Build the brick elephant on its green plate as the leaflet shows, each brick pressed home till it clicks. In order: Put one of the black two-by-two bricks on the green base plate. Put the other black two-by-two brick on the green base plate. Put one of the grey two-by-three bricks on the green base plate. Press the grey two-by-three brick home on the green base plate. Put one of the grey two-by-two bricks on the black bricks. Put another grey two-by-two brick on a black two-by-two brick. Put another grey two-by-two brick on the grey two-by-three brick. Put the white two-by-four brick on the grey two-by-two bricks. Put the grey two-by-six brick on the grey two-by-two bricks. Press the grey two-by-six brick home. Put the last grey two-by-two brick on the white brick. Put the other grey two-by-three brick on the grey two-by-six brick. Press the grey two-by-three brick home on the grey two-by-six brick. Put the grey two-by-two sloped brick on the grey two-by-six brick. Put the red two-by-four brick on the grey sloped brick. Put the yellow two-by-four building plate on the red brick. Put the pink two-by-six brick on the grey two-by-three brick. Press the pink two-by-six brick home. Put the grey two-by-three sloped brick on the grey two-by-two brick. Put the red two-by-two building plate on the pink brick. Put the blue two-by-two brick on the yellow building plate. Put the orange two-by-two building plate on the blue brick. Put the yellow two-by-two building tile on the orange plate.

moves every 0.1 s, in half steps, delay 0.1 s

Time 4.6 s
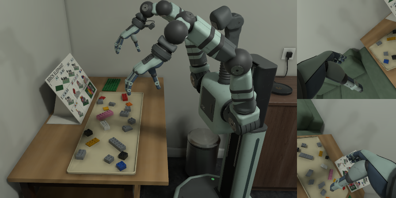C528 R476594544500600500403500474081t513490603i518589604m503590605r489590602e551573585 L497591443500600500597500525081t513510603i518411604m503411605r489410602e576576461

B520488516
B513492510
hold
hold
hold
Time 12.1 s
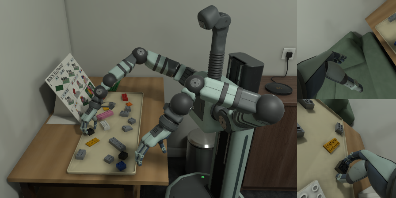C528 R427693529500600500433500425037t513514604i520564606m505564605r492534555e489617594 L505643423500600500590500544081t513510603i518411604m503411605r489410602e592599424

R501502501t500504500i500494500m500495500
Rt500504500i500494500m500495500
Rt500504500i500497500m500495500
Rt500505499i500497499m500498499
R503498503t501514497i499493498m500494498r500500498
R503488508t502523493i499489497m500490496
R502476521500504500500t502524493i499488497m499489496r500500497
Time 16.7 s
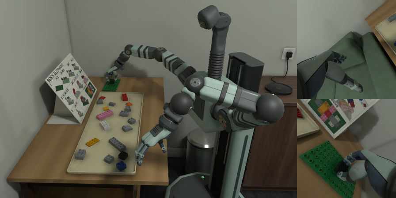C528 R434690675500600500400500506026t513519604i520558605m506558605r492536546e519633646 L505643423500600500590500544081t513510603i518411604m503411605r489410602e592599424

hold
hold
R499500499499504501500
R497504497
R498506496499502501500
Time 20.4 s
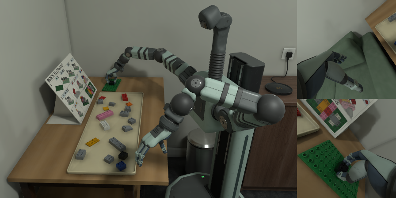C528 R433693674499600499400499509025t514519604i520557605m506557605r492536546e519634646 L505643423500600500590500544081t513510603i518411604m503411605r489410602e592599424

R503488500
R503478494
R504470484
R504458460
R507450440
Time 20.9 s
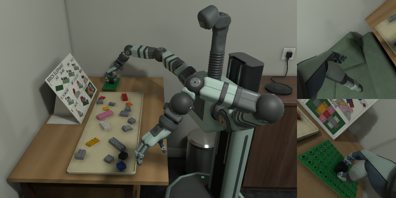C528 R433690673499600499400499509026t513519604i521557605m506557605r492536546e520633647 L505642423500600500590500544081t513510603i518411604m503411605r489410602e592599424

R509462420500498500500
R510480408e516526512
R511492403500498500500e510530510
R514498403e504524507
R515496405500498500500
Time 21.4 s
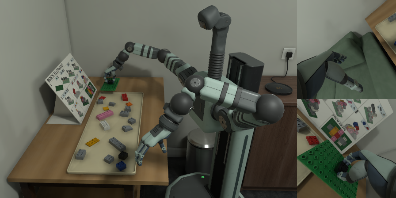C528 R435682652499600500400499508026t513519604i521557605m506557605r492536546e525637650 L505643423500600500590500544081t513510603i518411604m503411605r489410602e592599424

R518498405499498499500
R519496400
R524498402500496500500
R528498403
R529498401t504532488
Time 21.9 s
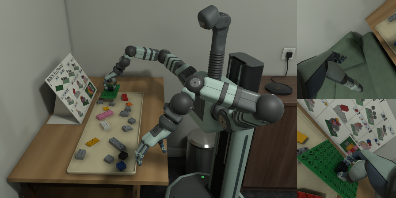C528 R439682625499600500400499506025t513519604i521557605m506557605r492536546e524637650 L505643423500600500590500544081t513510603i518411604m503411605r489410602e592599424

R532498401497498500500
R538498401
R542498400499498499500
R545496399
R549496401500498500500
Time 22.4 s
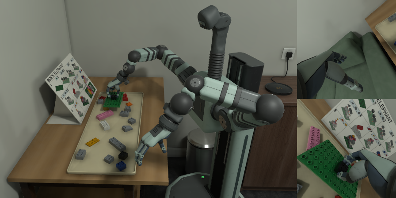C528 R448682598499600499400499504025t513519604i521557605m506557605r492536546e518628645 L505643423500600500590500544081t513510603i518411604m503411605r489410602e592599424

R552498401
R555498398497498500500e465418423
R559498399e469412408
R565496399t505532488i497485495e468422394
R567496399500498500500
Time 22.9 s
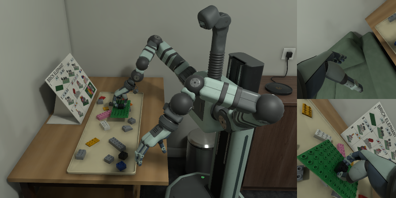C528 R463682571499600499400499502025t513519604i521557605m506557605r492536546e509607626 L505643423500600500590500544081t513510603i518411604m503411605r489410602e592599424

R570498399
R573496396e505434354
R576498396497498500500e522444354
R577498397e528462362
R579498398e534478370
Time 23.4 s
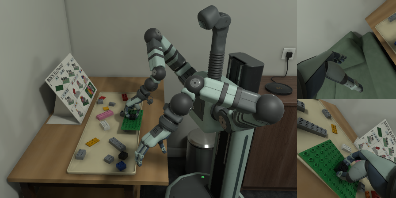C528 R482682542499600499400499500025t515519604i519557605m506557605r492536546e507590589 L505643423500600500590500544081t513510603i518411604m503411605r489410602e592599424

R580498400499498499500e543488378
R575498406e546496395
R565502419500498500500e541504412
R546516445
R527526471t502531488
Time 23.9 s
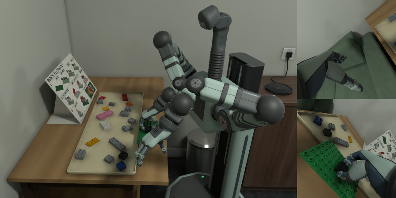C528 R502682516499600499400499499025t515519604i519557605m506557605r492536546e519586557 L505643423500600500590500544081t513510603i518411604m503411605r489410602e592599424

R511524488
R504516498
hold
R500502503
hold
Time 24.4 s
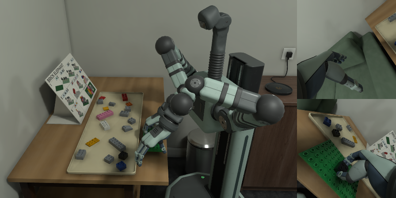C528 R506688511499600499400499498025t515519604i519557605m506557605r492536546e521590549 L505643423500600500590500544081t513510603i518411604m503411605r489410602e592599424

hold
Rt501531488
hold
hold
hold
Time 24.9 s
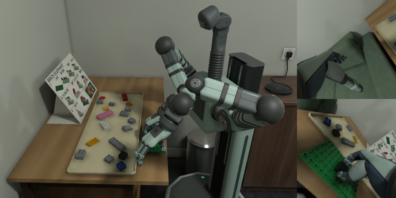C528 R506688511499600499400499498025t514519604i519557605m506557605r492536546e520590549 L505643423500600500590500544081t513510603i518411604m503411605r489410602e592599424

hold
R500500506
hold
hold
hold
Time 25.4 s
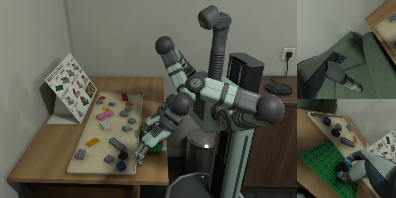C528 R506688512499600499400499498025t513519604i519557605m506557605r492536546e520590550 L505643423500600500590500544081t513510603i518411604m503411605r489410602e592599424

R502502504501502499500
R502508504
R502514504501502499500
R503520503
R501520501
R501518501
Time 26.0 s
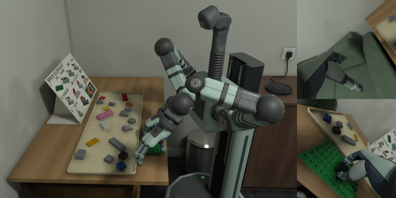C528 R506691512501600500400501500025t513519604i519557605m506557605r492536546e519592547 L505643423500600500590500544081t513510603i518411604m503411605r489410602e592599424

R501514501
R502508504
R502506504t502531488i499485496m498486494
hold
hold
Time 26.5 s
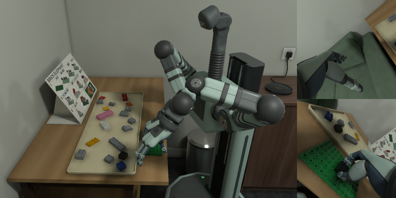C528 R506694512500600500400500500025t513519604i520557605m505557605r492536546e519593545 L505643423500600500590500544081t513510603i518411604m503411605r489410602e592599424

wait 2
Li501500500r500507501
Lm501500500r500532497
Li502500500m502500500r501553476
Lr502548460
Lr502525458
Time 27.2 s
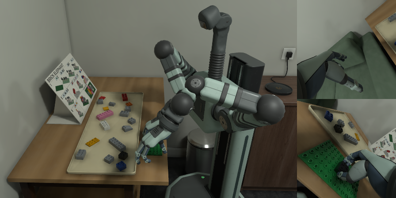C528 R506694512500600500400500500025t513519604i520557605m504557605r492536546e519593545 L505643423500600500590500544081t513510603i519411604m505411605r491453591e592599424

Lr501506474
Lr501499490
Lr500500496
R502504504t501516496i499492498m500493498 L499498507
R502502504t499500500i500499500m500499500 L496498513499504499500
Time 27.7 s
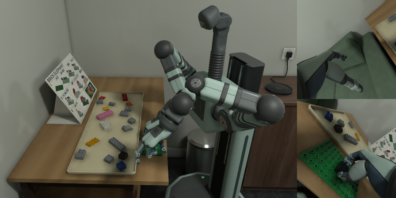C528 R506694512500600500400500500025t513519604i520557605m504557605r492536546e519593545 L505643423500600500590500544081t513511603i520411604m505411605r492466556e592599424

R502500504t500499500i500501500m500501500 L486504533499514499500
R502498504 L471514560500526500500
Rt500501500i500501500m500501500 L458534586500536500500e457514490
R501498501t500500499i500501500m500501500 L447554604499544501500e442522486
R501492501t500496500i500505500m500505500 L444570609501548501500t500497501i500506501m500503500
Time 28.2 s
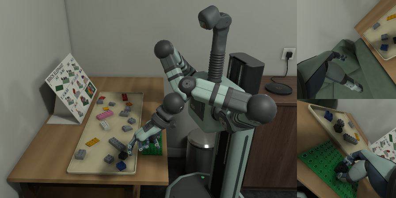C528 R506694512500600500400500500030t513516605i520559606m505559605r492536546e519593546 L497648438500600500597500523081t513511603i520411604m505411605r492467555e586599424

R501482501t500493500i500508500m500508500r500499504 L443578614501550501500t500493501i500510501m500507500
R499470504500498500500t500494500r500498506 L444582615500550503500t500490501i500512501m500510500
R493462510500494500500t500498500i500504500m501504500r500498507 L443584616499550501500t500489500i500511500m500511500
R478468523500484500500i500501500 L444584609500548500500t500489500i500511500m500511500
R459484541500470500500r500500503 L447584604501546501500t500489500i500510500m500511500e402538529
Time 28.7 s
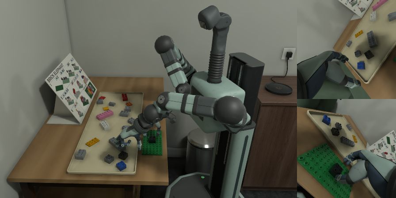C528 R505687513500600500400500496043t513511604i520567606m505567605r492534553e520589551 L482671468500600499597499476063t513499604i520425606m505422605r492467555e565602427

R441494560499456499500t500501500r500500502 L456578585501536501500t500494500i500504500m500507500e417544524
R432500576499446499500 L474566555500524500500t500495500i500503500m500505500
R433500583500444500500 L485544530500514503500t500499500i500501500m500501500
R440500581499446501500 L496522513t500492500i500505500m500503500r500500499
R449500578499448501500 L503510503t500499500i500501500m500502500r500499500
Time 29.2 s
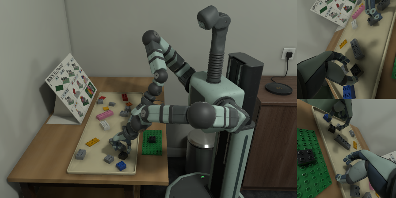C528 R487686531501600500412501453042t513512604i520567606m506567605r492534555e505592588 L473688485500600500588500453046t513491604i520433606m505431605r492467555e546611433

R450498582501446501500 Lt500497500i500502500
R451498588501444501500 Lt500501500i500498500m500501500r500500501
R455500595500442500500
R461500600499440501500
R468500596500442503500
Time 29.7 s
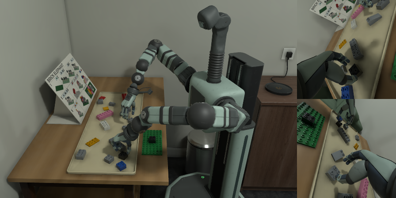C528 R474686555501600500446501416042t513512604i520567606m506567605r492534555e511617635 L473689485499600500588501453042t513488605i520434606m505433605r492466556e546612433

R475500586500448503500
R482500560500464500500
R491502536500478500500
R498506514501490501500
R502508504
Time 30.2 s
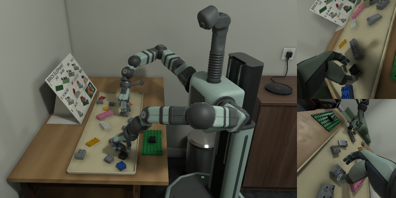C528 R468687572500600499478499402042t513512604i520567606m506567605r492534555e518628645 L473689485500600500588501453042t513488605i520433606m505433605r492466556e546612433

R503506500
hold
hold
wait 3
R504498496 L503500497
hold
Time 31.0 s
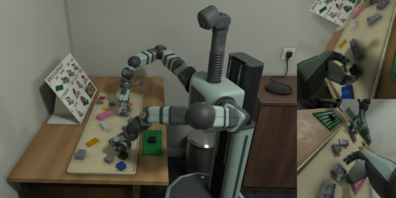C528 R468688573500600500479500402042t513512604i520567606m506567605r492534555e518629645 L473689485500600500588501453042t513488605i520433606m505433605r492466556e546612433

hold
L503498497
hold
hold
L501506499
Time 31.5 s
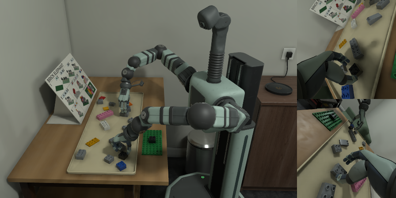C528 R468688572500600500479500402042t513512604i520567606m506567605r492534555e518629645 L473689484500600500588500453042t513488605i520433606m505433605r492466556e546612433

L501514499
L501518499
L501520499t500499500i500502500m500502500
L501516499t500495500i500505500m500505500
L503512500i500505500m500505500
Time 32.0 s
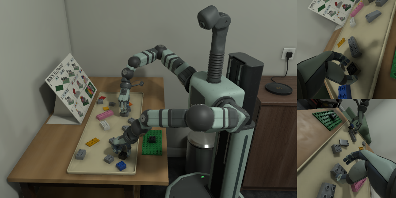C528 R468688572500600500479500402042t513512604i520567606m506567605r492534555e518629645 L473693484500600500588500453042t513488605i520433606m505433605r492466556e545614432

L503508500t500495500i500506500m500505500
Lt500496500i500506500m500505500
Lt500496500i500506500m500505500
Lt500499500i500506500m500505500
Lt500496499i500503499m500502499
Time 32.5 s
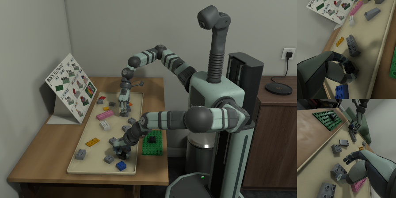C528 R468688572500600500479500402042t513512604i520567606m506567605r492534555e518629645 L473695484499600500588501453029t513483605i520441606m505441606r492466556e544614432

Lt501484496i499507497m500506497r500500498
L506490500500504500500t502473492i499511496m500510496
L511480502500508500500t503471490i498513496m500512495r500500497
L523470508500520500500i498514496m499513495
L536466514500534500500t503472490i498515496r500500498
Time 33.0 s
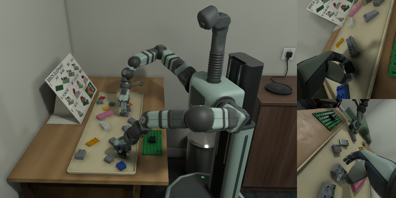C528 R468688572500600500479500402042t513512604i520567606m506567605r492534555e518629645 L474693485500600500587500450026t513481604i520443605m506442605r492466554e545613432

L549476518500546500500r500500498
L559490522500556500500r500500498
L564498525500560500500e514504485
L564498525500560500500r500500498e508504491
L564498525501562499500e504500498
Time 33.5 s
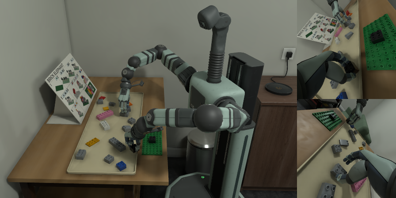C528 R468688572500600500479500402042t513512604i520567606m506567605r492534555e518628645 L488688490499600500556500417026t513481604i520442605m505442605r492466551e551611429

L564498525501562499500e499496504
L560500523500556500500r500499498
L550500520500546500500
L536506514500532500500
L520512508500518500500
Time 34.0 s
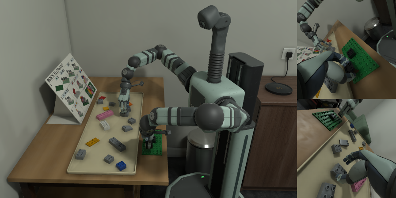C528 R468688572500600500479500402042t513512604i520567606m506567605r492534555e518628645 L504688496500600500506500400026t513481604i520442605m505442605r492465548e551610429

L510514501500508500500r500499499
L504512498
L501508499
hold
hold
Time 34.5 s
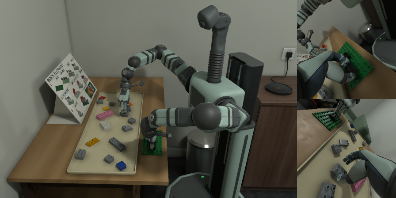C528 R468688572500600500479500402042t513512604i520567606m506567605r492534555e518628645 L506691497500600500498500400026t513481604i520442605m505442605r492464547e550610430

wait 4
L503504500500498497500
L503508500500498494500
L501510499
L503510497
L501506501
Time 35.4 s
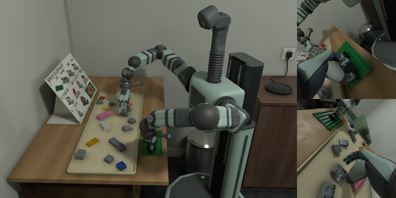C528 R468688572500600500479500402042t513512604i520567606m506567605r492534555e518628645 L506693497502600500499500400026t513481604i520442605m505442605r492464547e548611431

L499502504
L503500503
L510498498
L505500494
L497500494
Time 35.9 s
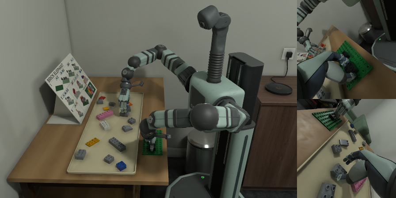C528 R468688572500600500479500402042t513512604i520567606m506567605r492534555e518628645 L506693498502600500499500400026t513481604i520443605m505442605r492464547e548611431

L496500502
L500498508
L504500501
L507502493
L505506491
